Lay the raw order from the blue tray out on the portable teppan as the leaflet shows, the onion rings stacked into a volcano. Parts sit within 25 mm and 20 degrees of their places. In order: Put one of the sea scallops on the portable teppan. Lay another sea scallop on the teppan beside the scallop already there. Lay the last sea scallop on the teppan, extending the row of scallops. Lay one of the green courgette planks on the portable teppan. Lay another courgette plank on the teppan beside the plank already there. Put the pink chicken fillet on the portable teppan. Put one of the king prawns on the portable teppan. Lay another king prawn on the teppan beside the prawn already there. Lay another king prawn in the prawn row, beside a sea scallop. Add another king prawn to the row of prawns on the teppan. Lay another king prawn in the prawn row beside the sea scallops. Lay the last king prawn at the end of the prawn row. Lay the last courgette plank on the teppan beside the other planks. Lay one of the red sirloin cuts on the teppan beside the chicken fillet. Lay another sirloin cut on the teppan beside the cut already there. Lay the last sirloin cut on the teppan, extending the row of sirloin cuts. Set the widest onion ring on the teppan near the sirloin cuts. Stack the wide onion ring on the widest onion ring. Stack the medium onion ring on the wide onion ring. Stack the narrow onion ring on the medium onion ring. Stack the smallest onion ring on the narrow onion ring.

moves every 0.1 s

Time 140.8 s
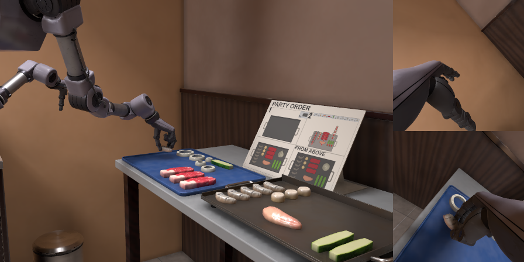C509 R465586661500600501589500546019t515529624i522563625m505562626r489540559l473538554e405527579 L351541693493588547482545413096t515512623i526395624m505394625r484394622l460398603e299538589

R500463500
R499475500t500507498r500501499l500501499
hold
hold
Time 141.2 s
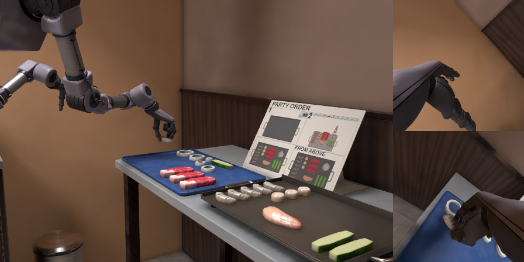C509 R464578661499600500589500546019t514529624i522562625m505562626r488541558l473539553e403527579 L351541693493588547482545413096t515512623i526395624m505394625r484394622l460398603e299538589

Rr500501499l500501499
hold
hold
B501496495
B505485482
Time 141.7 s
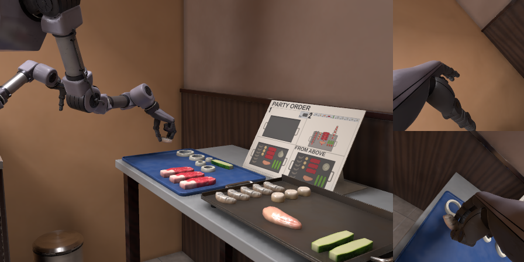C509 R465578661499600500589500545019t514528624i522562625m505562626r488542557l472539552e403527578 L351541693493588547481545413096t515512623i526395624m505394625r484394622l460398603e300538589

B510470464
B513457448
B515450440
B515449439
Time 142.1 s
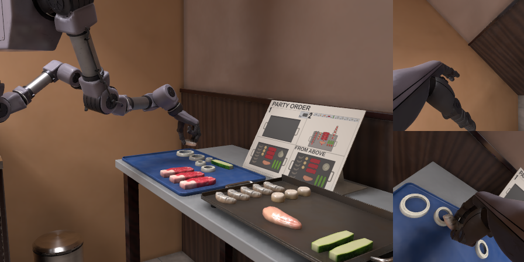C509 R496578640500600500595500533019t514528624i522562625m505562626r488542557l472539552e423527567 L388541687499588548469545416096t515512623i526395624m505394625r484394622l460398603e322538592

B513455446
B510467459
B506482478
hold
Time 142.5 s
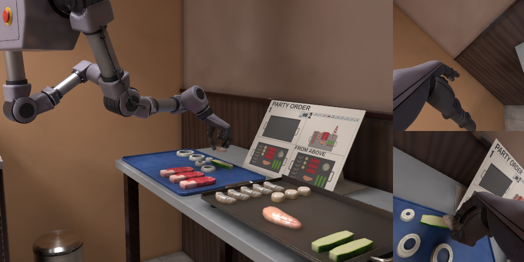C509 R522578617500600500598500521019t514528624i522562625m505562626r488542557l472539552e440527554 L420541677505588547459545421096t515512623i526395624m505394625r484394622l460398603e343539592

hold
hold
R501500499499500499500
hold
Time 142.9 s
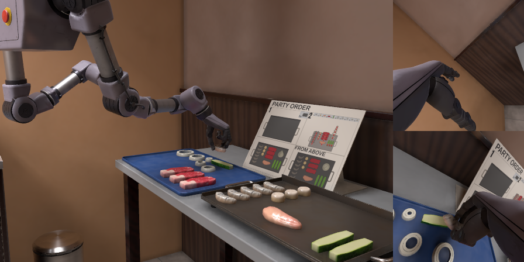C509 R521578618500600500598500521019t514528624i522562625m505562626r488542557l472539552e439527555 L419541678505588548459545421096t515512623i526395624m505394625r484394622l460398603e342538592

Rt502508498m500496498
hold
hold
R507499489500499500500
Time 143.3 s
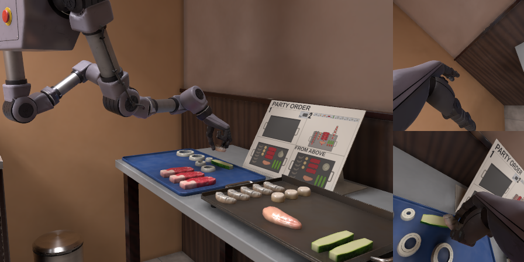C509 R521578618500600500598500521019t515528624i522562625m505562625r488542557l472539552e439527555 L419541678505588548459545421096t515512623i526395624m505394625r484394622l460398603e342538592

R514498477500497500500
R520498466500496500500
R524499460500495500500
R527500456500495500500
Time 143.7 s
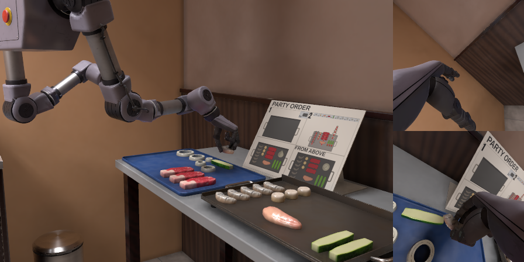C509 R528578605500600500597500526019t515528624i522562625m505562625r488542557l472539552e443531545 L419541678505588547459545421096t515512623i526395624m505394625r484394622l460398603e342538592

R529499454500495500500
R529498453500495500500
R528498453500495500500
R528498453500494500500
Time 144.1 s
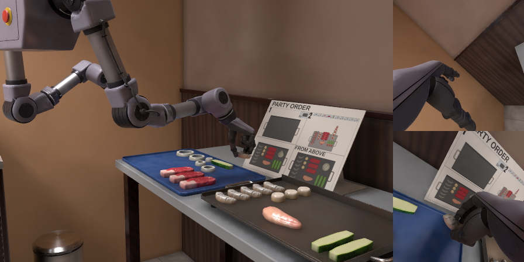C509 R540577585500600500594500533019t515528624i522562625m505562625r488542557l472539552e453533527 L419541678505588547459545421096t515512623i526395624m505394625r484394622l460398603e342538592

R529497452499494500500t500507499m500497499
R529497453500495500500
R529498454500495500500
R530500452500494500500
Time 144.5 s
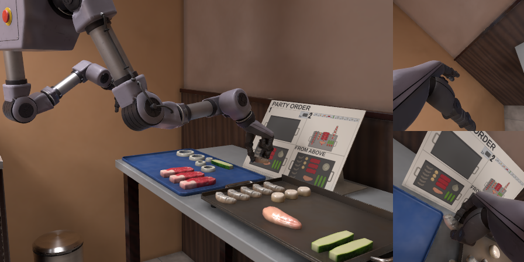C509 R552576565500600500591500541019t515528624i522562625m505562625r488542557l472539552e463530508 L419541678505588547459545421096t515512623i526395624m505394625r484394622l460398603e342538592

R529503453500494500500
R526508457500495500500
R523513462500495500500
R517518472500496500500
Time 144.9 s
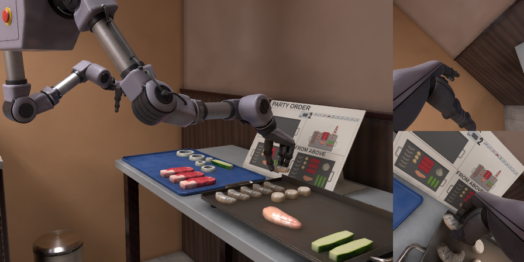C509 R564579546500600500587500549019t515528624i522562625m505562625r488542557l472539552e472522495 L419541678505588547459545421096t515512623i526395624m505394625r484394622l460398603e342538592

R510521483500498499500
R504521492500499499500
R501518498
R500512500
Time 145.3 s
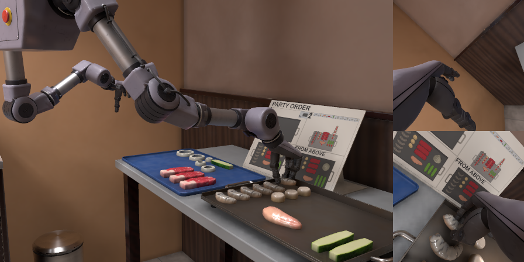C509 R567588541500600500586500551019t514528625i522562625m505562625r488542557l472539552e473522496 L419541678505588548459545421096t515512623i526395624m505394625r484394622l460398603e342538592

R500508500500500500500t501506498i500497499m500498499
R500505500t500502500i500499500m500499500
Rt500499500i500501500m500501500
R500501501
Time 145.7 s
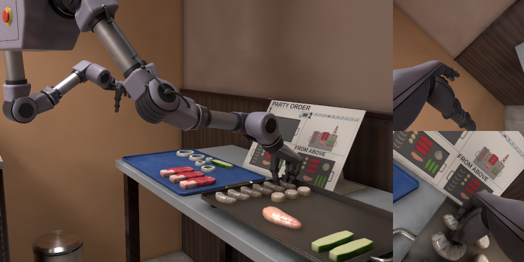C509 R567590541500600500586500551021t514527625i522563626m505563626r488542557l472539552e473522498 L419541678505588548459545421096t515512623i526395624m505394625r484394622l460398603e342538592

Rt500499500i500501500m500501500
Rt500499500i500501500m500501500
Rt500497500i500503500m500503500
Rt500496500i501506500m500506500r500499503l500499502
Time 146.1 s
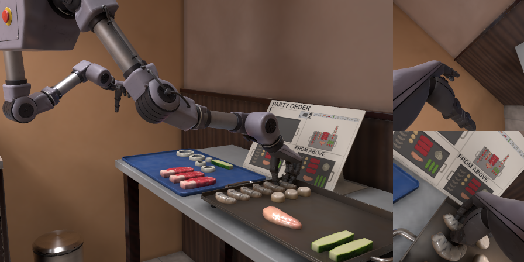C509 R567590541500600500586500551026t514525625i522565626m505565626r488542557l472539552e473522498 L419541678505588548459545421096t515512623i526395624m505394625r484394622l460398603e342538592

Rt501498500r500499505l500499504
Rt501500500r500498506l500499505
R499499500r500499505l500499504
Rr500499504l500499503
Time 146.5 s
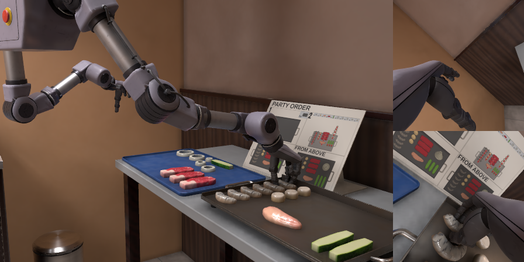C509 R566590541500600500586500551031t515524625i523570626m505570626r489540564l473538558e473522498 L419541678505588548459545421096t515512623i526395624m505394625r484394622l460398603e342538592

R500500500
Rl500500501
Rl500500501
R500493500
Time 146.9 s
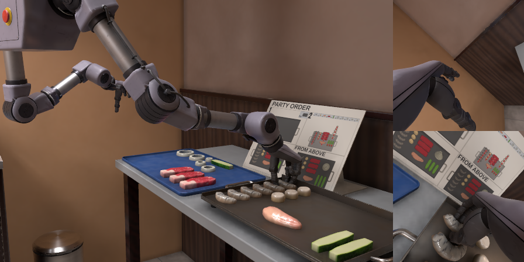C509 R566590541500600500586500551031t515524625i523570626m505570626r489540566l473538559e473522498 L419541678505588548459545421096t515512623i526395624m505394625r484394622l460398603e342538592

R500481500
R497473507
R490473520500499500500
R482480535t500498500i500503500m500503500
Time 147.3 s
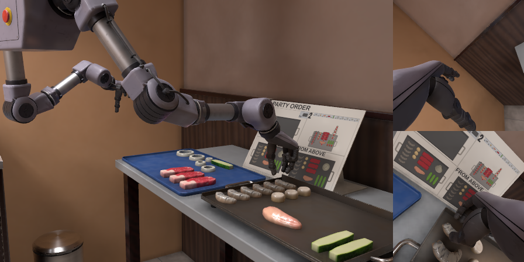C509 R564580547501600500586499552031t515524625i523570626m505570626r489540566l473537560e472522494 L419541678505588548459545421096t515512623i526395624m505394625r484394622l460398603e342538592

R477489545500499500500
R476495549500499500500t500498500
R475498552500498501500
R475498551
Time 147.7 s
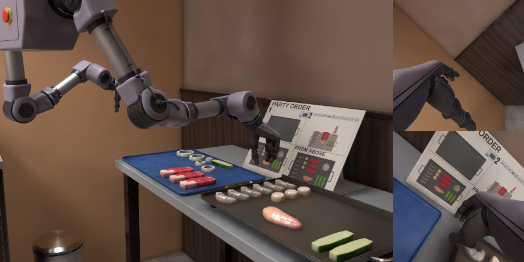C509 R553577568500600500585500553036t515522625i523573626m505572626r489540566l473537560e466528507 L419541678505588548459545421096t515512623i526395624m505394625r484394622l460398603e342539592

R475498551500499500500
R475498551500499500500
R475498549500499500500
R475498549500499500500
